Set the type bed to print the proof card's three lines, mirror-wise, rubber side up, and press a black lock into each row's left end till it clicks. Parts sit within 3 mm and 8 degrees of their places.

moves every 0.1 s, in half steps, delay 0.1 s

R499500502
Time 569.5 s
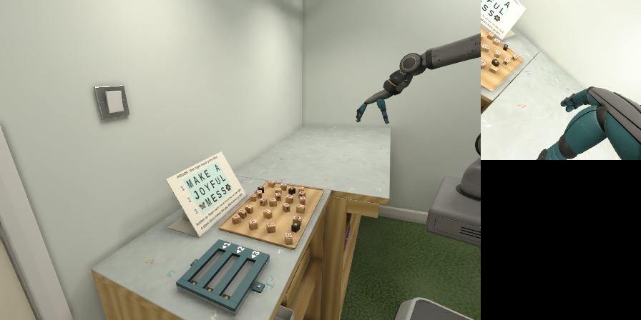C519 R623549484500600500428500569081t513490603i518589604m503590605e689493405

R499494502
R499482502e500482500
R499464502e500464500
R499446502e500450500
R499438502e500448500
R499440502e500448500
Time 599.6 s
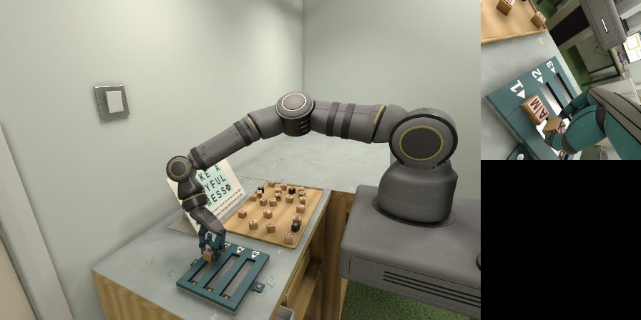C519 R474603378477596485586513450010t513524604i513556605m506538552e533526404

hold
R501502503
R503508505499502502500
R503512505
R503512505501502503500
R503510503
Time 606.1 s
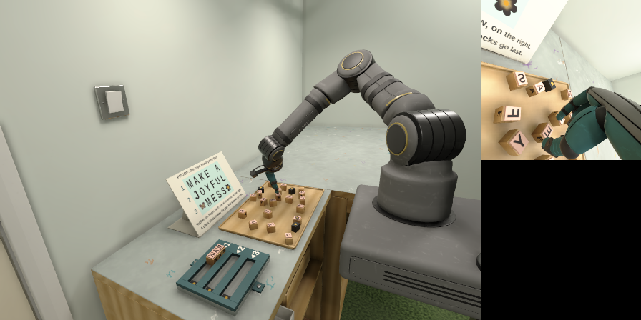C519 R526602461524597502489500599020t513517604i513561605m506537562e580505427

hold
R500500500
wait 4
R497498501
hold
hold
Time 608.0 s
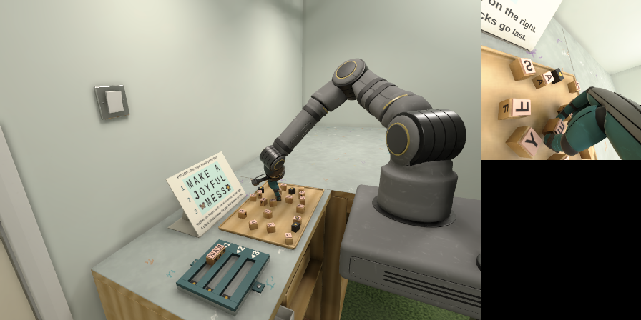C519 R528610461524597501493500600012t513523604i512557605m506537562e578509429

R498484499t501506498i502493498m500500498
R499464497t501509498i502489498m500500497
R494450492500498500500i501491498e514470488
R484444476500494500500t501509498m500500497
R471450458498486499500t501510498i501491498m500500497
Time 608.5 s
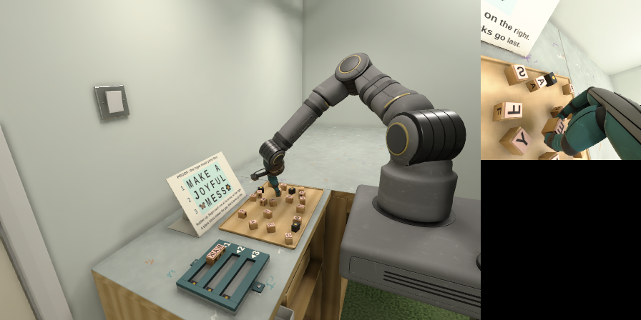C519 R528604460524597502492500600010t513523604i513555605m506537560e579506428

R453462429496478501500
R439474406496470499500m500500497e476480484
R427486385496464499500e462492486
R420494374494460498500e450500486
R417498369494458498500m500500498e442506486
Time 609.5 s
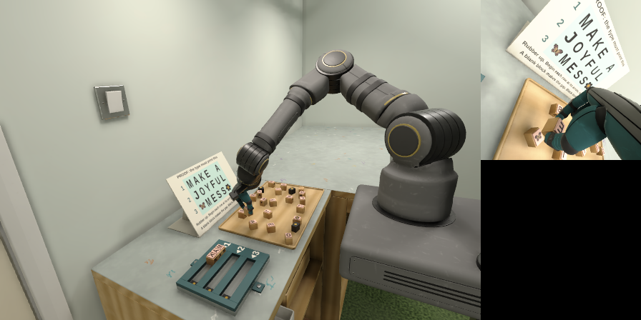C519 R498597414524597508444507583010t513524604i513556605m506538553e562503420

R416500367495458496500e423528459
R417500369494458498500e424530453
R423498378496460499500e431530451
R430500390496464499500e440530452
R443502409497472497500e450528457
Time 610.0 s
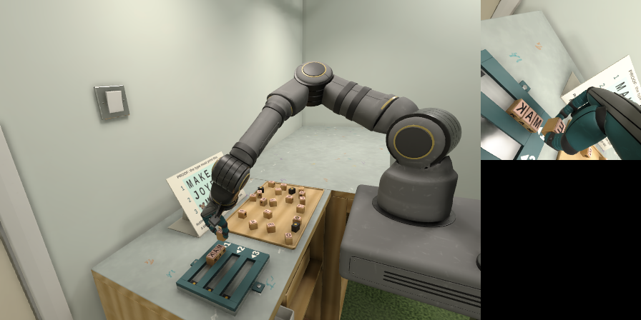C519 R480597386523596513422511561011t513524604i513556605m506538552e545509411

R457504430497478497500
R472512456498486499500
R483518474499490502500
R493528489
R499532497
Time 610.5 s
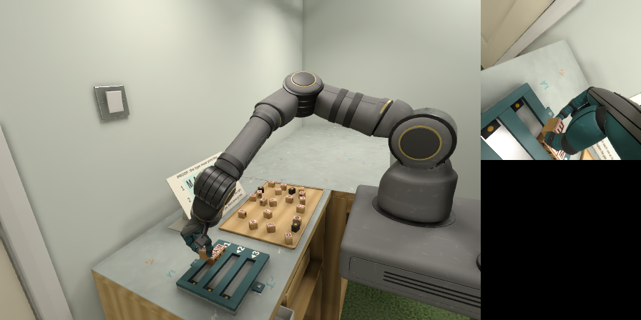C519 R472599373523596515414512550011t513524604i513556605m506538552e537515404

R499524502
hold
hold
hold
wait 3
R503500503t502509497
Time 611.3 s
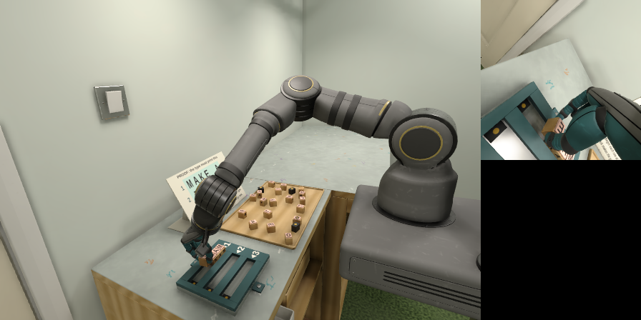C519 R472603373522596515414512550011t513524604i513556605m506538552e535517403

hold
hold
hold
R500498500
hold
R501500503503500499500
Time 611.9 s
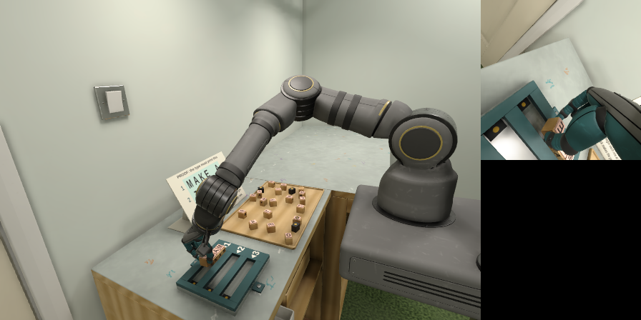C519 R472603373522596515414512550010t514524604i513556605m506538552e535517403

R503506505505500497500
R503510505507500498500
R503512505
R503510505
R501508504
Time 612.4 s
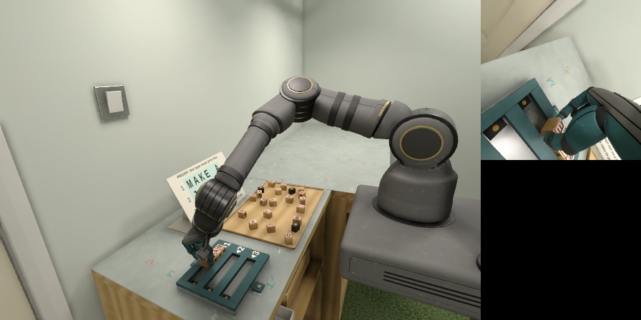C519 R472605374523596518414511550010t514524604i513556605m506538552e535517402

R499506504501500503500
R499504502503500505500
R504502501505500510500
R506502500509500518500
R508502500509500518500
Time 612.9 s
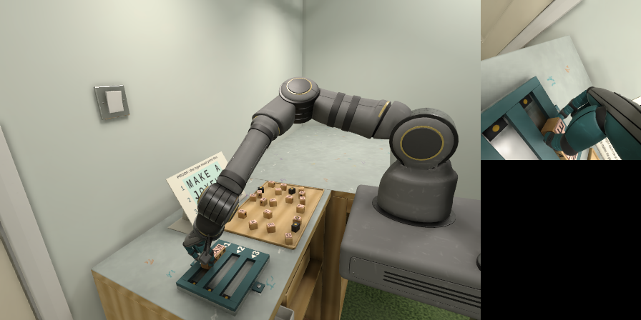C519 R472606375520596520414507550011t514524604i513555605m506538552e534517402

R508502502507500513500
R505500504t500505499i500495499
Rt500499500i500499500
R501500503i500501500
Rt500498500i500502500
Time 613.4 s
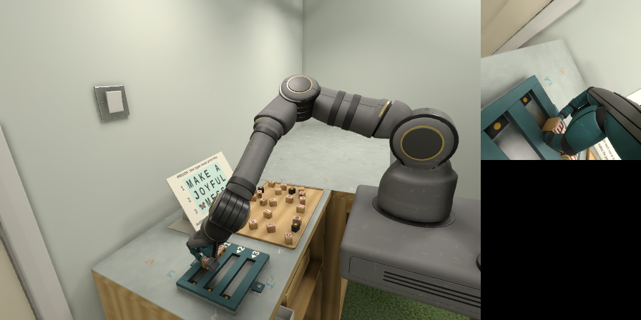C519 R473607375513596524414499550012t514523604i513556605m506538552e534517401

Rt500498500i500502500
Rt500497500i500503500
Rt500497500i500503500m500500501
Rm500499504
Rt499498501i500502500m500499505
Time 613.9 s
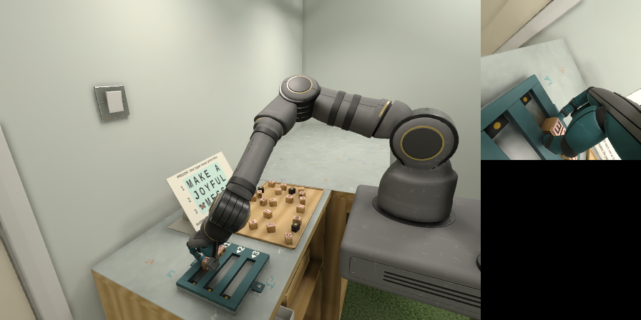C519 R473607375513596524414499551017t514520604i513560605m506538552e534517401

Rm500500505
R501492503m499500505
R501480503t499499500m499500505
R503468505500502500500m500499504e510488509
R507460511500504500500m500500502
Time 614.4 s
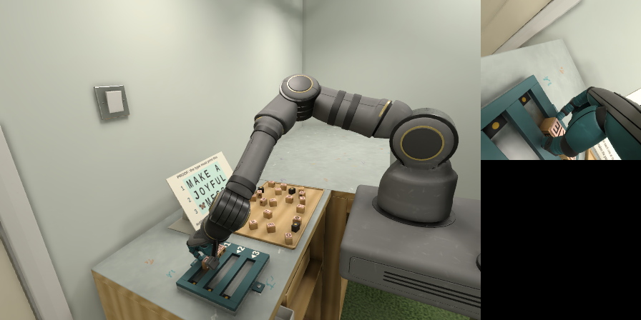C519 R473605375513596524414499550020t513517605i513562606m505537561e535515402

R519460527497510501500m500500501
R538462547497518501500
R559474573495530503500
R575482595494538505500e564464551
R586492613492546506500e574468557
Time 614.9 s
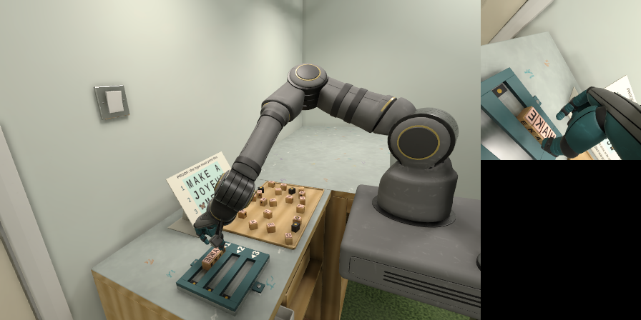C519 R479598382514597521419499559020t513517605i513562606m505537562e541510406

R596496622492548506500e583468555
R599498625494550506500e589468551
R599498625494552506500e591470543
R599500625496552507500e592472535
R599500625496552507500e594474527
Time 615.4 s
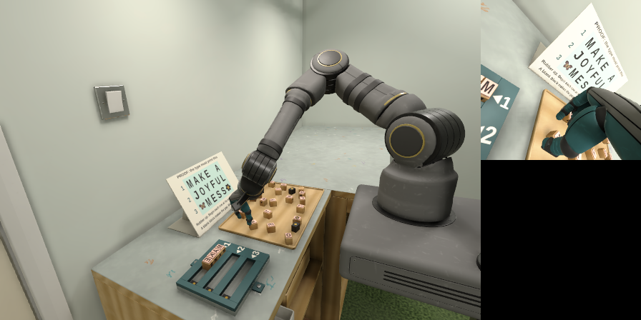C519 R499597407515598511445499583020t513517605i513562606m505537562e559502418

R602500624496550507500e593476518
R602500624498550508500e591478512
R600498623497550510500e586482506
R600500623499552510500e581486502
R600500623499552510500e575492500
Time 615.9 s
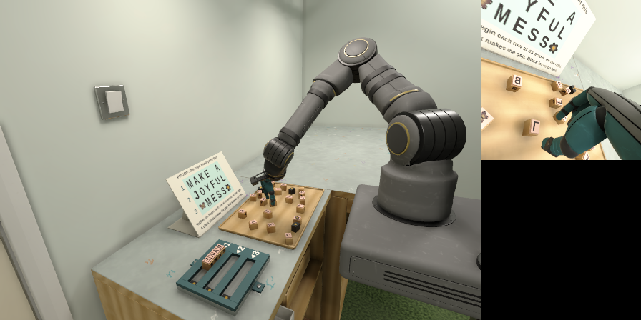C519 R522597436510599502484500599020t513517605i513562606m505537562e583497422

R600502623500552508500e567498500
R599504619500550508500e558504501
R593508613501546509500e549510505
R582512601502540507500e539516508
R568518584503534505500e528522511
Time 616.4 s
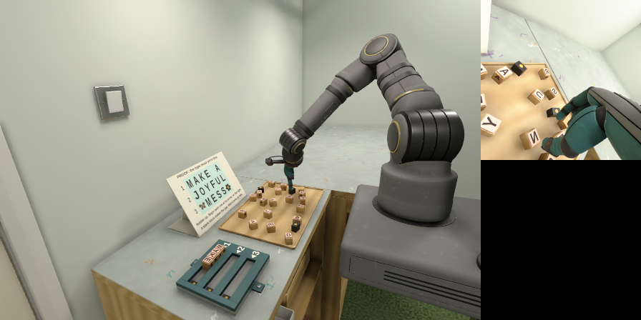C519 R542598460503600499518501598020t512517605i513562606m505537562e594497423

R550520562503526503500e517524514
R534522540503518503500
R518516522
hold
R501502503500502500500
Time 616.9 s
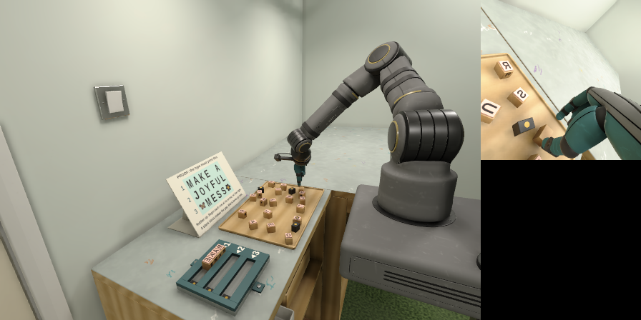C519 R553602473500600500536500593020t512517605i513562606m505537562e598502425

hold
R500500500
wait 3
R498500499
R496500499
hold
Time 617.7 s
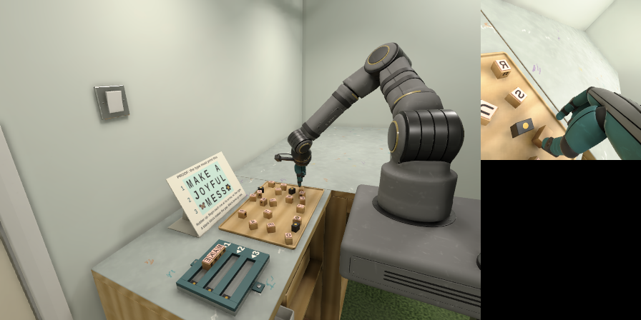C519 R553602473500600500537500593020t512517605i513562606m505537562e598502425

hold
hold
R499516502
R499532502t500503500i499497500
R498542499t500506500i499495500
R498538499i499494500
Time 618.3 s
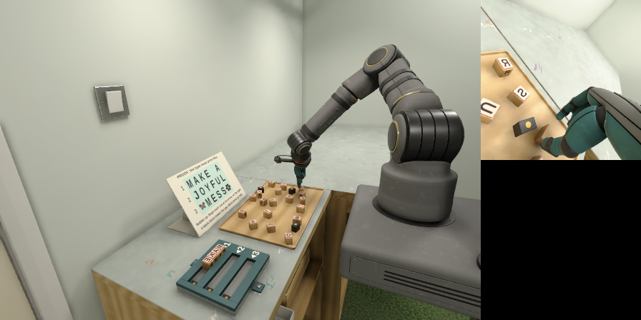C519 R552605473500600500537500593019t513517605i513561606m505537562e597503426

R500524500t500505500i500494500
R500512500t500505500i500494500
Rt500501499i500497499
R500500500t500505498i501494498m500500499
R500492500t501509497i502490497m500500497
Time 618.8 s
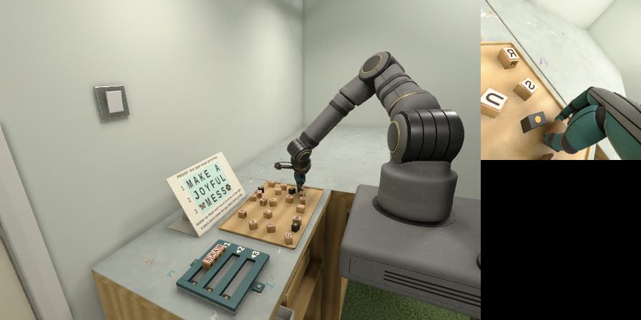C519 R552610473500600500537500593012t513522605i512556606m505537562e596507428

R498482499t501512497i502489497
R496464499m500500497e509478486
R492452493500498500500m500500497e510470480
R482446478500490500500e508462475
R467450458498484499500m500500497e500460475
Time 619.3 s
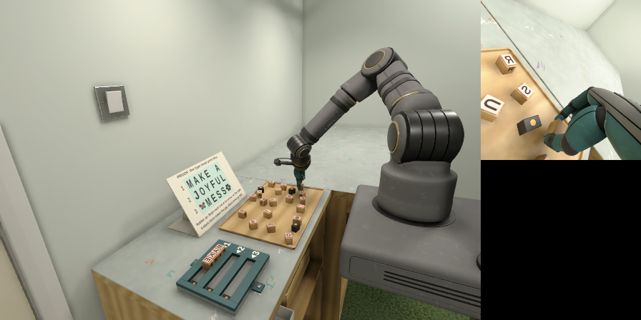C519 R552604472500600500536500593010t513523604i513555605m505537558e598502425

R446462433497474501500e491464476
R429474411496466501500e481470481
R416486394496458501500m500500498e473480487
R406494385496454501500e462488494
R402498379496452501500e456496501
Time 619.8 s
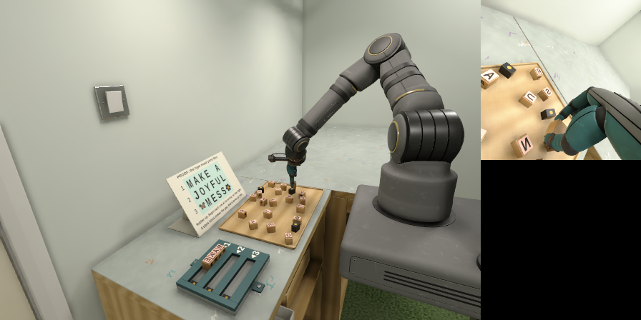C519 R540597458500600498517502598010t513523604i513555605m505537555e595496422

R400500377494450500500m500501498e449502503
R402500377494450498500e442508505
R402500377494452498500e436512505
R402500377496452501500e430516503
R402500377496452501500e425520500
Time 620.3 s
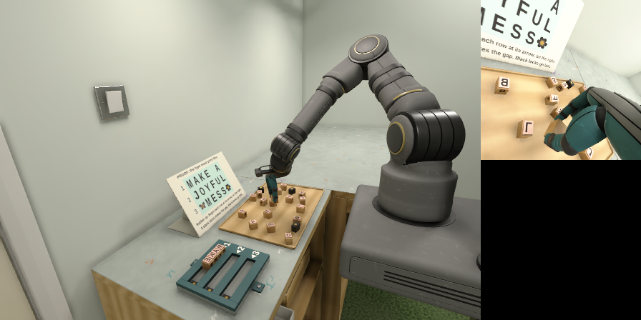C519 R519597431502600495481505598011t513523604i513555605m505538553e583497422

R402500377496450499500e420524496
R400500377494452498500e415528490
R400500377494452498500e413530483
R402500377494452498500e413532477
R402498377496450499500e413534471
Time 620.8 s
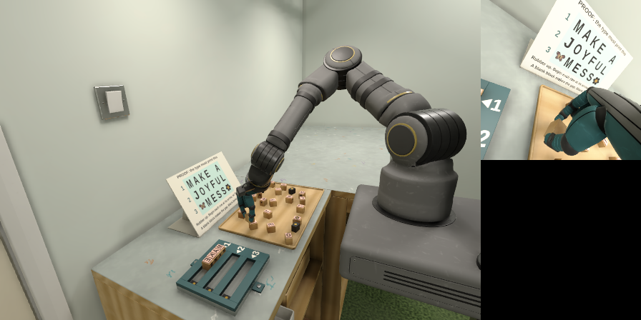C519 R497597404505600493447508585011t513523604i513555605m505538552e565502421

R403498380496452499500t502511497e416536466
R408498385496454499500e422536461
R417500397496460499500e431536460
R433502414498466499500e442532463
R447506433498474499500
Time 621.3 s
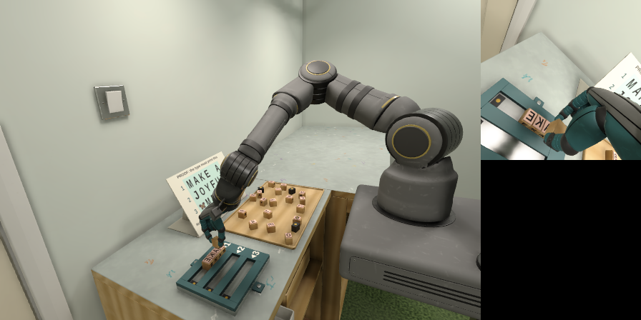C519 R477597379509599493422512561011t513523604i513555605m505538552e547509413

R467512458498482499500
R480518477498490499500
R492528491
R496530499
R500524500
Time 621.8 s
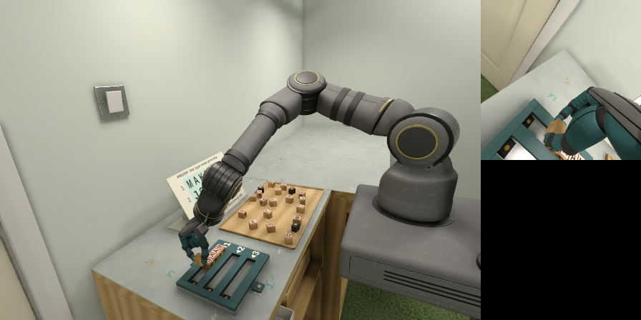C519 R469601369511599494414513550011t514523604i513555605m505538552e539515408

hold
hold
R501500503
hold
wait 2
R501498503
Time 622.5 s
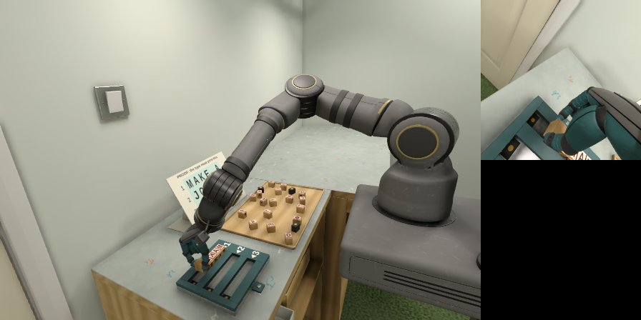C519 R469603369511599493414513550011t514523604i513555605m505538552e539516408

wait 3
R501504503501498498500
R503508505501496496500
R502512507
R502512507
R501508504500498500500
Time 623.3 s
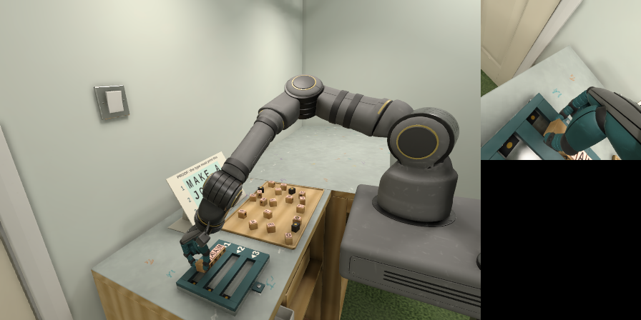C519 R470605370513599494414514549011t514523604i513555605m505538552e539517408

R499506504
R499502504501500504500
R501502503504500508500
R506502500508500515500
R508502500511500518500
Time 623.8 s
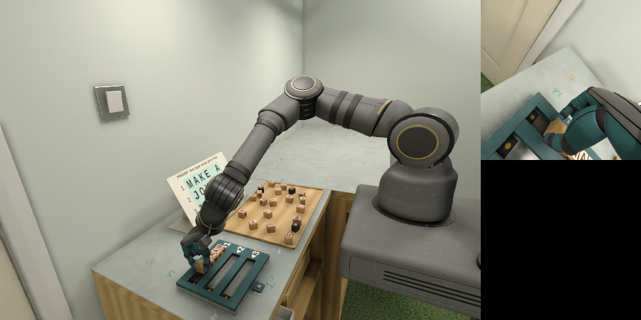C519 R469606370510599496413511548011t514523604i513555605m505538552e539517408

R508502500510500516500
R505500504t501508498i501492498
R503502503t500503499i500497499
Rt500499500i500501500
Rt500499500i500501500
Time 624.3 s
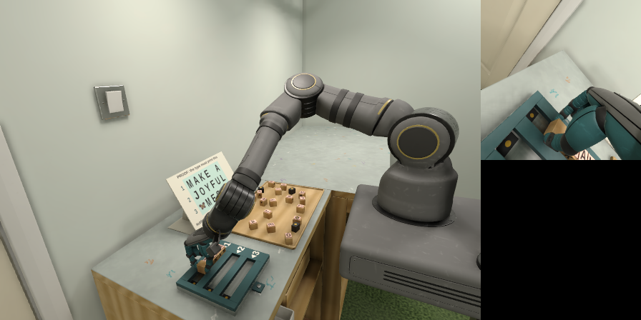C519 R470607371502600501413501549012t514522604i513556605m505538552e539516408

Rt500498500i500502500
Rt500498500i500502500
Rt500496500i500504500
Ri500504500m500499502
Rm500499505
